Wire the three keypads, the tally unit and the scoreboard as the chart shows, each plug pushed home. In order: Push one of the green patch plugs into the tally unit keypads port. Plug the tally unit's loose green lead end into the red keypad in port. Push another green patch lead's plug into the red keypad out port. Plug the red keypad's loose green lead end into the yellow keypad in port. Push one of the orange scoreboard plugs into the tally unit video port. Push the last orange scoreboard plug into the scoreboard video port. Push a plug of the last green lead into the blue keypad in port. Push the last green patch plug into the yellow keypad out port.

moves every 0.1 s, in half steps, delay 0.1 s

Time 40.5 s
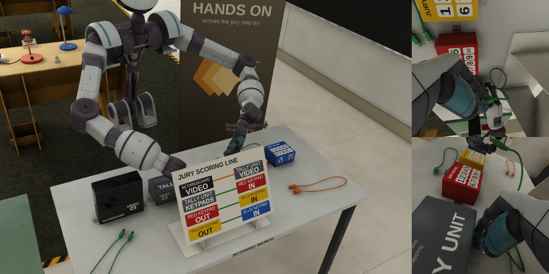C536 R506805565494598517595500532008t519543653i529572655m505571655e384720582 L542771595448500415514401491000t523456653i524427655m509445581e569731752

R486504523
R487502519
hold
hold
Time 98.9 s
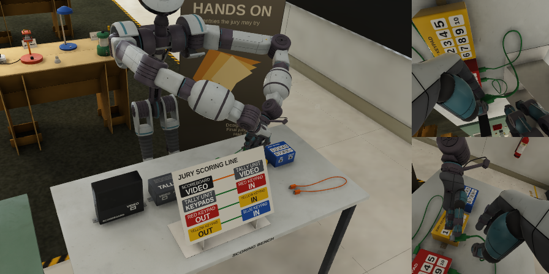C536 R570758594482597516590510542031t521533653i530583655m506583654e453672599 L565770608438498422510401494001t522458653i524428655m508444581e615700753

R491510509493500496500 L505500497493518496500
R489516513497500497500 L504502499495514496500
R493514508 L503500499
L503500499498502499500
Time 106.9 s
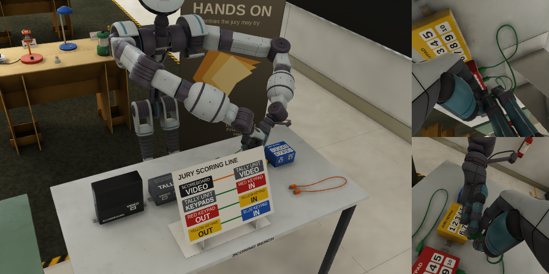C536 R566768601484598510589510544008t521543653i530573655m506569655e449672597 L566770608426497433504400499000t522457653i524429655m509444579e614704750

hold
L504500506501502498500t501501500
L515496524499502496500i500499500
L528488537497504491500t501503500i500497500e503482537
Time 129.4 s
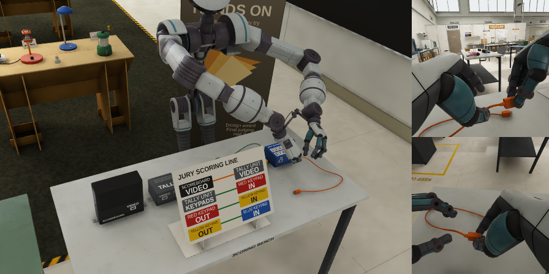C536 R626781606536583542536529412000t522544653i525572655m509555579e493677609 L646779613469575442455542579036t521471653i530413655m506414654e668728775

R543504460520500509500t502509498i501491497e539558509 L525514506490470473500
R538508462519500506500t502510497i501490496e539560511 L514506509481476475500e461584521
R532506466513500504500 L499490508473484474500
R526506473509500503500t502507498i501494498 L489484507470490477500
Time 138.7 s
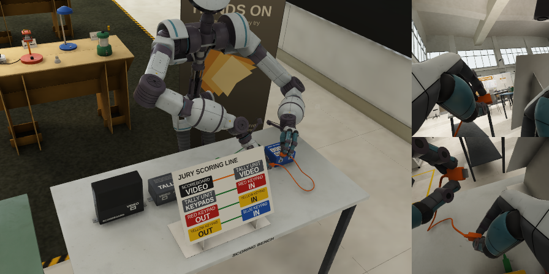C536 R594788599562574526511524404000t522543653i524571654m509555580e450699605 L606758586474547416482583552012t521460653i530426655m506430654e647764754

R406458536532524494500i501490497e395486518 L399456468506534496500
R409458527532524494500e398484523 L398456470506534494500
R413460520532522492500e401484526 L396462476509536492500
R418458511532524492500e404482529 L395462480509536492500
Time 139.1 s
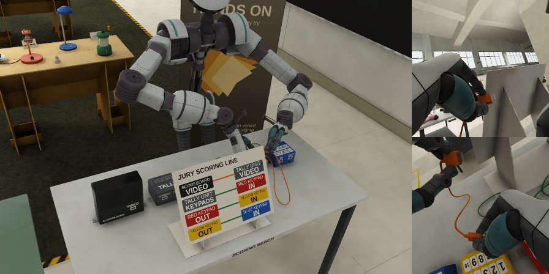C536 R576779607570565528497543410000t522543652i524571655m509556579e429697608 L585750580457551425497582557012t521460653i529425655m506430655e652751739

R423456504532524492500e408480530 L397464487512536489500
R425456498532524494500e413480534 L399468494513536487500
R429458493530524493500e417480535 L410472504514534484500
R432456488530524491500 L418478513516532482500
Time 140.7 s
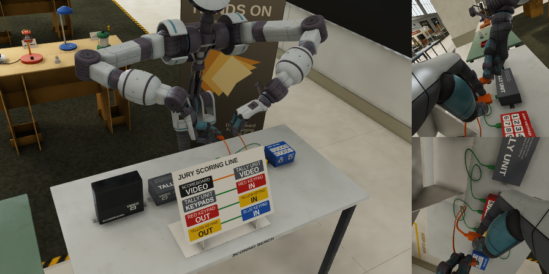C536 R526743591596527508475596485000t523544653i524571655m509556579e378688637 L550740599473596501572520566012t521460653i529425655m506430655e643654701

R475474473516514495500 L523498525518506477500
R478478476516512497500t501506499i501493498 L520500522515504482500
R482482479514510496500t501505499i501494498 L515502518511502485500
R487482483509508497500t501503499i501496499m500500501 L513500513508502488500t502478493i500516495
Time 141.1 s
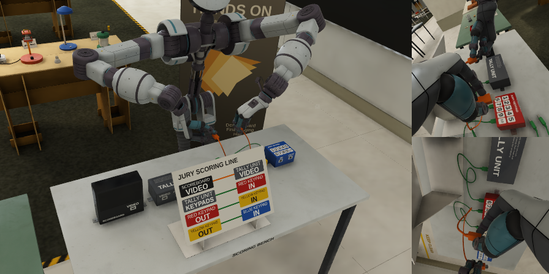C536 R522739586597524502476597498000t523544653i524571655m509556579e375688640 L555740604486598511576503565012t521460653i529425655m506430655e636642700

R492490491m500500502 Lt502481494i500514495m501507497
Lt502482495i500514496
hold
hold
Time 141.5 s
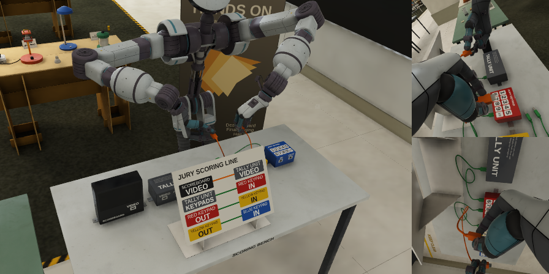C536 R520736584597522499478597503000t523543653i525571655m509556580e374688641 L557740606492599515577497564012t522461653i530426655m506430655e633638700

hold
hold
hold
hold
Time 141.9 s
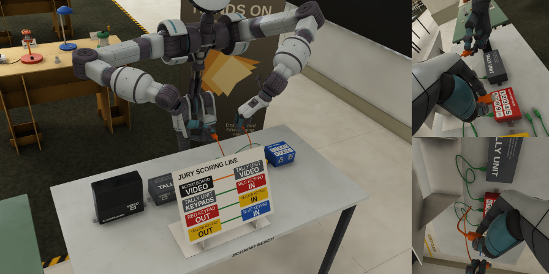C536 R520736584597522499478597502000t523543653i525571655m509556581e374688641 L557740606492599515577497564012t521461654i530426655m506430655e633638700

hold
B500499500
B500496500
B499493500
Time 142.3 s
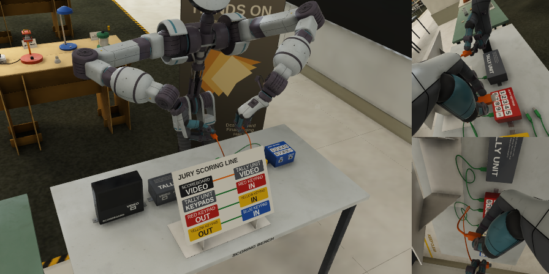C536 R520736584597522499478597502000t523543653i525571655m509556581e374688641 L557740606492599515577497564012t521461654i530426655m506430655e633638700

L498500499 B499489500
B498485500
R496500499 B498482500
B498479500
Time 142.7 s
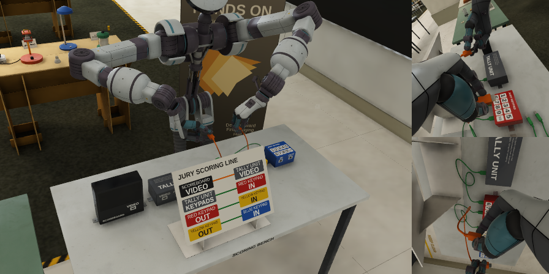C536 R516736582597522499478597502000t523543653i525571655m509556581e370688639 L554739604492599515577497564012t521461654i530426655m506431655e630638698

B498476500
B498473501
B497470501
B497468500
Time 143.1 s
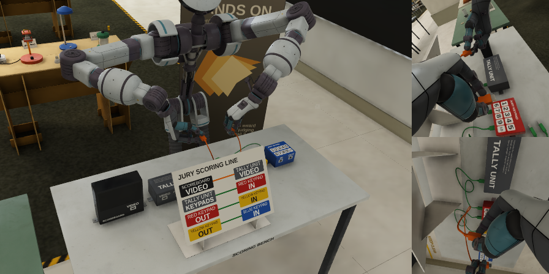C536 R506736578597522499478597502000t523543653i525571655m509556581e362688636 L544740600492599515577497564012t521461654i530426655m506431655e621638695

B497466500
B497464500
B496462501
B496460500
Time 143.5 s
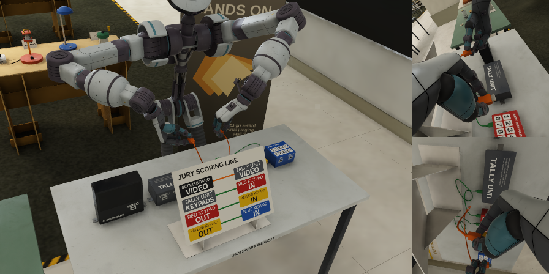C536 R493736573597522499478597502000t523543653i525571655m509556581e349688630 L531739595492599515577497564012t521461654i530426655m506431655e609638690

B496459500
B496458500
B496458501
B496457501
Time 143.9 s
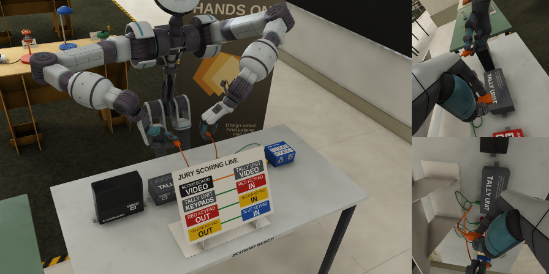C536 R478736567597522500478597502000t523543653i525571655m509556581e334688624 L515740589492599515577497564012t521461654i530426655m506431655e594638684

B496457501
B496457500
B496458500
B496459500
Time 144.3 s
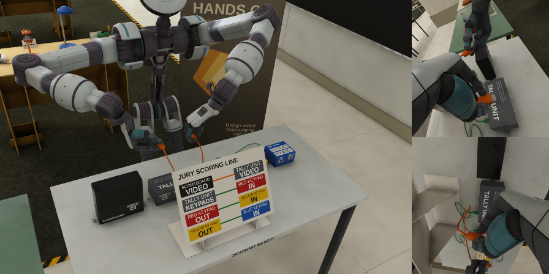C536 R462736560597522500478597502000t523543653i525571655m509556581e318688617 L500740582492599515576497564012t521461654i530426655m506431655e578638677

B496460501
B496462500
B496463500
B496465500
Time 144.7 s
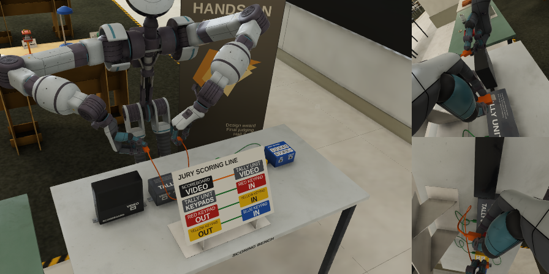C536 R449736555597522500478597502000t523543653i525571655m509556581e303688611 L487740577492599515576497564012t521461654i530426655m506431655e563638671

B497467501
B497469501
B498472500
B498475500
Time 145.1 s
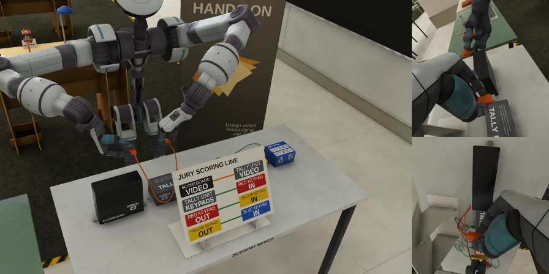C536 R436736549597522500478597502000t523543653i525571655m509556581e291688606 L473739571492599515576497565012t521461654i530426655m506431655e550638666

B498478500
B498481500
B498484500
B499487500
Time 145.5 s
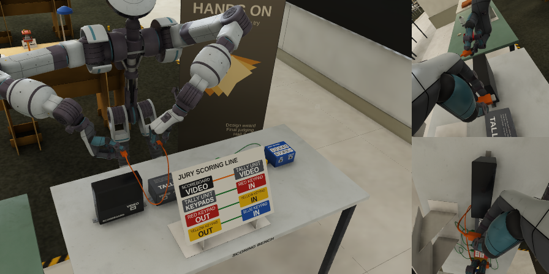C536 R428736545597522500478597502000t523543653i525571655m509556581e282688602 L465740568492599515576497565012t521461654i530426655m506431655e542638663

B499491500
B499494500
hold
hold
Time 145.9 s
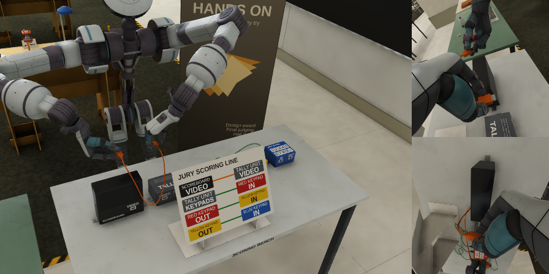C536 R424736544597522500478597502000t523543653i525571655m509556581e279688601 L462740567492599515576497565012t521461654i530426655m506431655e538638661

hold
hold
hold
hold
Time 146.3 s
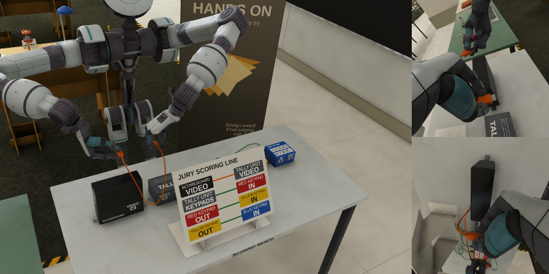C536 R425736545597522500478597502000t523543653i525571655m509556581e278688601 L462739567492599515576497565012t521461654i530426655m506431655e538638661

R509502484 L513502479
R522502467 L530508460
R532506454 L544526443
R535508451 L548548438502500501500t502479494i499514495m500507497
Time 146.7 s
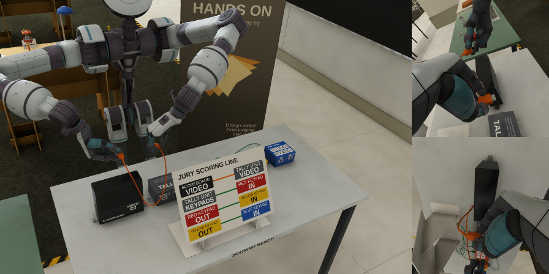C536 R427736541598522500478597502000t523543653i525571655m509556581e281688598 L465740562492599515576497564012t521461654i530426655m506431655e538641660

R534510456 L540570442
R527508463 L531584451t502477493i499516494m500508497
R518510472500502500500 L520594466t502475491i500517493m500509496
R511512480 L514600477500498500500t502473491i500518493
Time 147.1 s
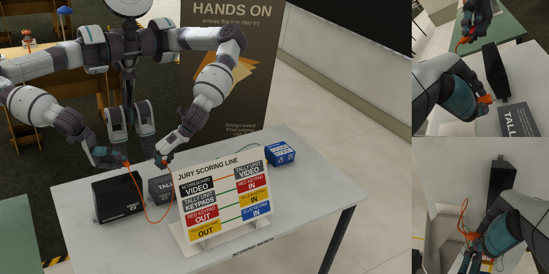C536 R433738532597522500478597502000t523543653i525571655m509556581e288688592 L473755551491598516576496564012t521461654i529426655m506431655e537654652

R505510491 L510606482
L509608484t502476492i499516494m501508496
L509604484t502478494i499514495m501507497
L507598485500500500500t502477493i499516495m501508497
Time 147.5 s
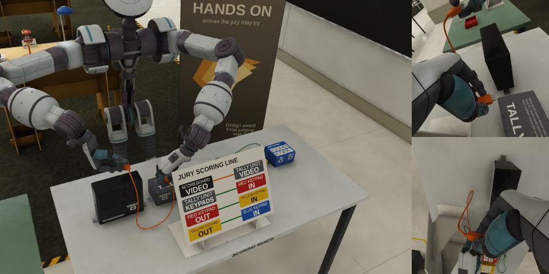C536 R434740530597523500477597503000t523543653i525571655m509556581e290689590 L475776547491598517576496565012t521461654i530426655m506431655e536669646

L506590489t502474492i499517494m501509496
L505582491502500501500t503473491i499518494
L505570491i500519493
L503562492502500501500t502479494i500515495m500507497
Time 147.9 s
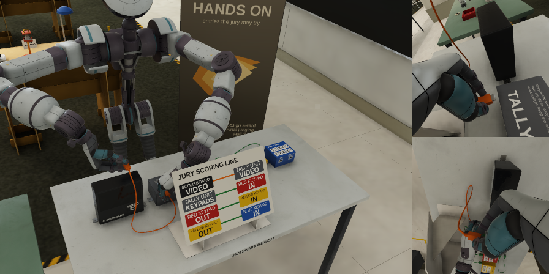C536 R434740530597523499477597503000t523543653i525571655m509556581e290689590 L477794545490598518576495565012t521461654i529426656m506431655e534683642

L502552494502500501500t502480494i500514495
L501540496503500503500
L503522499
L502508501500500500500
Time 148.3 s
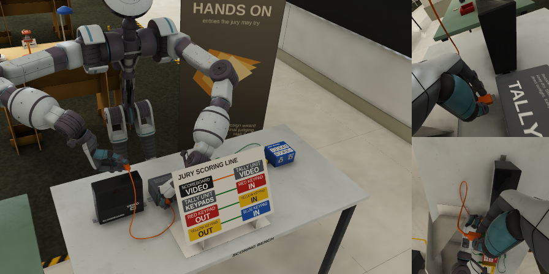C536 R434740530597523499477597503000t523543653i525571655m509556581e290689590 L477803544489597520576495565012t521461654i530426655m506431655e532693639

hold
hold
hold
hold
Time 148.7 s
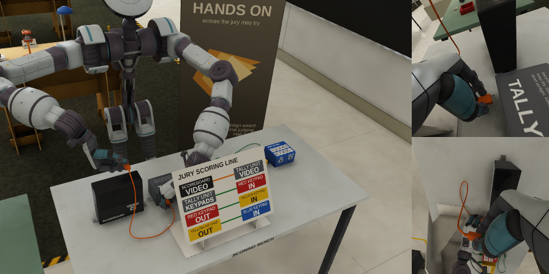C536 R434740530597523499477597503000t523543653i525571655m509556581e290689590 L477804544489597520576495565012t521461654i530426655m506431655e532694639

hold
hold
L500500500
hold
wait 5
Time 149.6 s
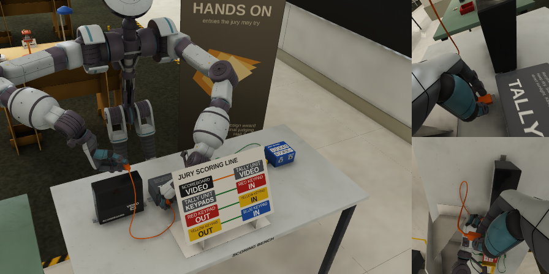C536 R434740530597523499477597503000t523543653i525571655m509556581e290689590 L477804544489597520576495565012t521461654i530426655m506431655e532694639

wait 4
L499506502499506504500
L500510506496510507500
L499514510496510507500
L499508510496506505500
L495502509497504503500
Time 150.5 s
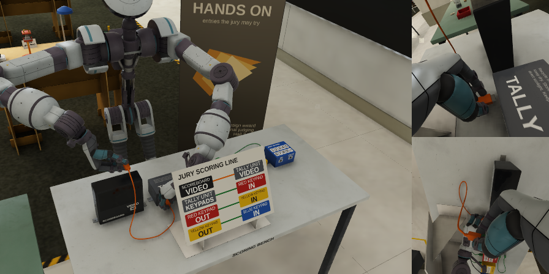C536 R434740530597523499477597503000t523543653i525571655m509556581e290689590 L477805545487597519579499561012t521461654i530426655m506431655e533698641

L495500509
L495500509
L496500507
L495502509t502478494i499515495
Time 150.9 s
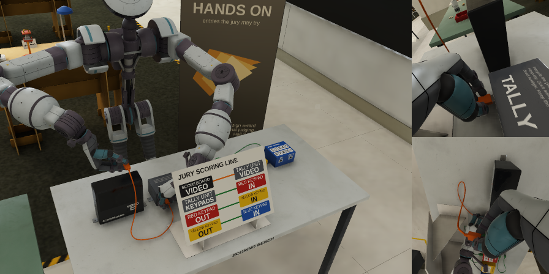C536 R434740530597523499477597503000t523543653i525571655m509556581e290689590 L476806546486598517580501559012t521461654i530426655m506431655e534698642

L494502511t503476492i499516494m500509496
Lt503474491i499518493
Lt504473491i499519493m501511495
hold
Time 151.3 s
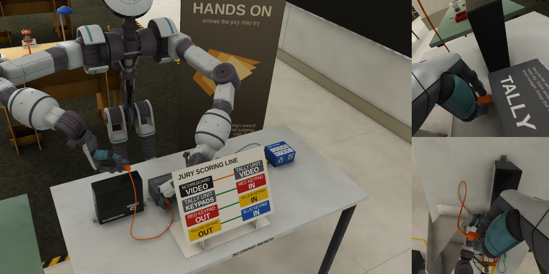C536 R434740530597523500477597503000t523543653i525571655m509556581e290689590 L476806547486598517580501559012t520461654i530426655m505430655e535698642

hold
hold
hold
hold
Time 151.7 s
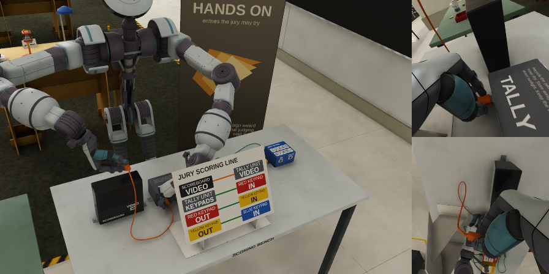C536 R434740530597523500477597503000t523543653i525571655m509556581e290689590 L476806547486598517580501559011t520460654i530426655m506430656e535698642

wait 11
L498502506
L502502501
L503502497
L504500493
L505500491t503475492i499517494m500509496
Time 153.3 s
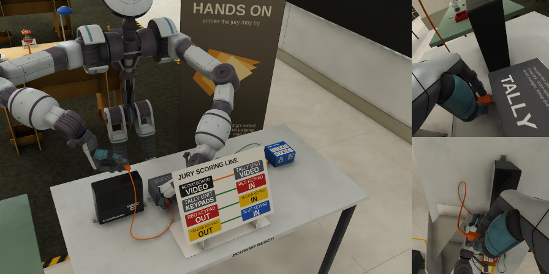C536 R434740530597523500477597503000t523543653i525571655m509556581e290689590 L476806546486598517580501559012t520461654i530426655m506430655e534699642

L506500489t502480494i499514495m500508496
hold
hold
hold
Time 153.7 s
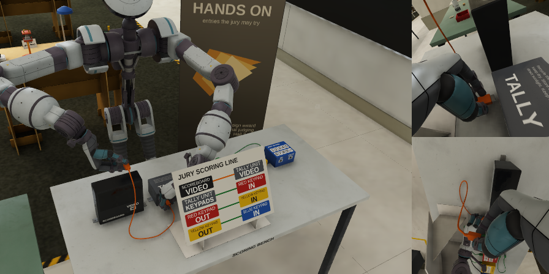C536 R434740530597523499477597503000t523543653i525571655m509556581e290689590 L477806545486597517580501559012t521461654i529426655m505431655e533699641

hold
L500502500
hold
hold
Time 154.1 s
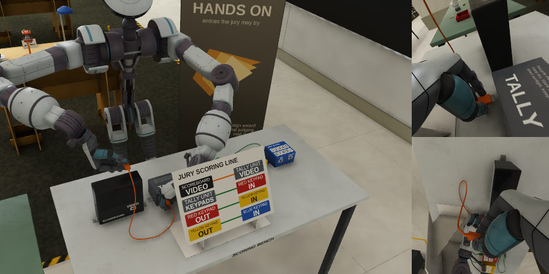C536 R434740530597523499478597503000t523543653i525571655m509556581e290689590 L477806545486597517580501559012t521461654i529426655m505431655e533699641

hold
Rt499504499i500495498m500499501
hold
hold
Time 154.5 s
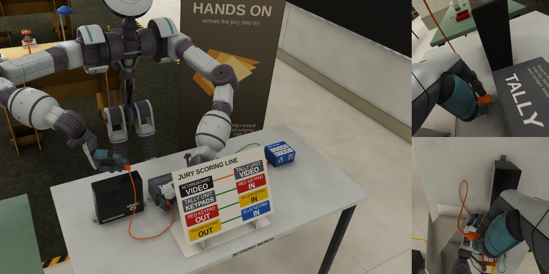C536 R434740530597523499477597503000t523543653i525571655m509556581e290689590 L477806544486597517580501559012t521461654i529426655m505431655e533700641

hold
hold
hold
hold
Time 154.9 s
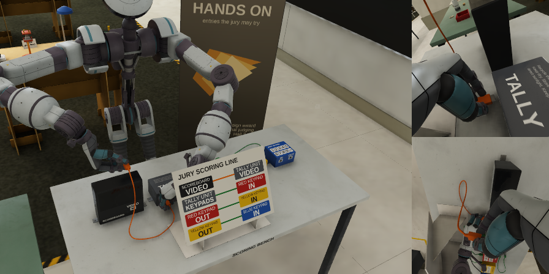C536 R434740530597523499477597503000t522543653i524571654m509555582e290689590 L477806545486597517580501559012t521461654i529426655m505431655e533700641

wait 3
L498500506501500503500
L495498509501502503500
L494500511501502503500
L496498507
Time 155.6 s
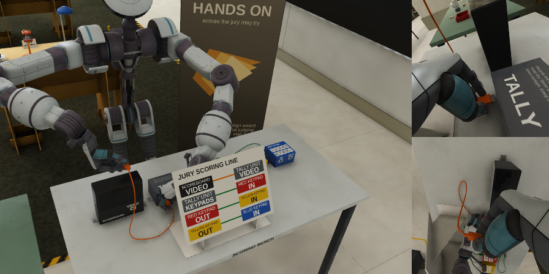C536 R434740530597523499478597503000t522543653i524571654m509555582e290689590 L477806545485597518580501559012t521461654i529426655m505431655e534700641

L497500508
L497500508
L495502509t503478494i500515495
L494502511t503476492i500517494m501509496
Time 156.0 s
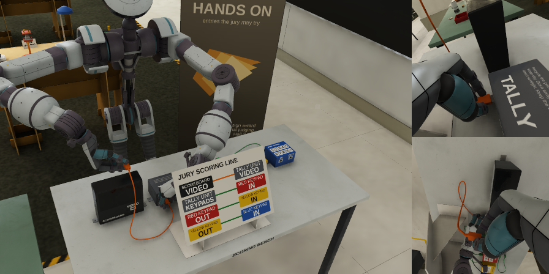C536 R434740530597523499478597503000t522543653i524571654m509555582e290689590 L476805547485597518581502559012t520461654i529426655m505431655e535699642

Lt504474491i500518493
Lt504473491i500519493m501510496
hold
hold
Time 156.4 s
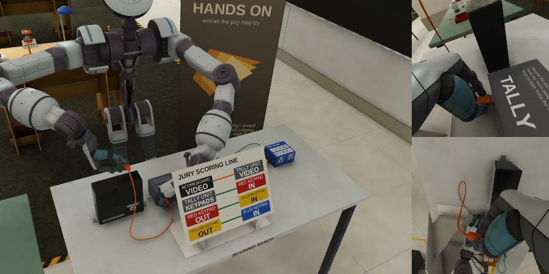C536 R434740530597523500477597503000t522543653i524571654m509555582e290689590 L476806547485597518581502559011t519460654i529426655m505430655e535699642

hold
hold
hold
hold
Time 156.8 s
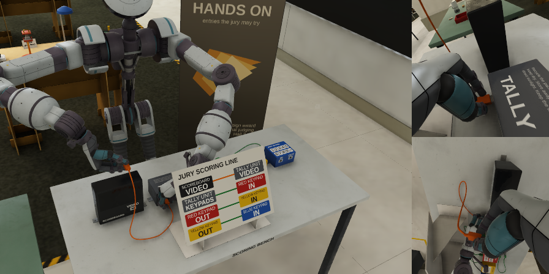C536 R434740530597523500477597503000t522543653i524571654m509555582e290689590 L476806547485597518581502559011t519460654i529426655m505430655e535699642

hold
hold
Rt501504499i500496499
hold
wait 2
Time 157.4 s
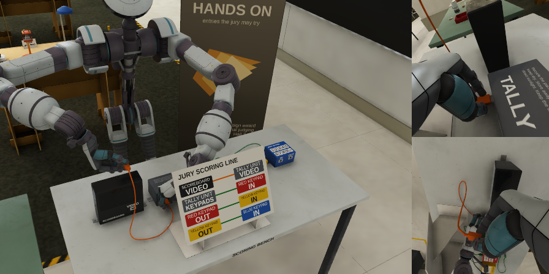C536 R434740530597523500477597503000t523543653i524571655m509555582e290689590 L476806547485597518581502559011t519460654i529426655m505430655e535699642

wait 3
L498502506
L499502502
L503500499
L504500495
